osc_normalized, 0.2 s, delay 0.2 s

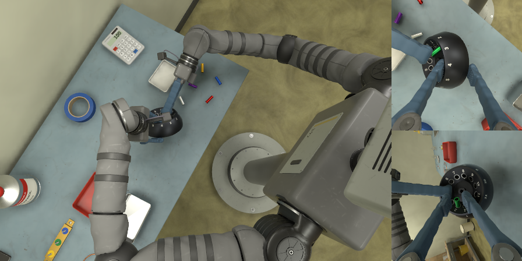R 501 126 122, -18 92 -35, 18 -32 -93, 23. L 478 201 131, -19 -18 -97, -59 80 -3, 46. Camera 290 233 1021, 10 -12 -99, -79 -61 0

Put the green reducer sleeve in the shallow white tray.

[0.000, 0.000, 0.000, 0.000, 0.000, 0.000, 0.63, 0.000, 0.000, 0.000, 0.000, 0.000, 0.000, 0.40]
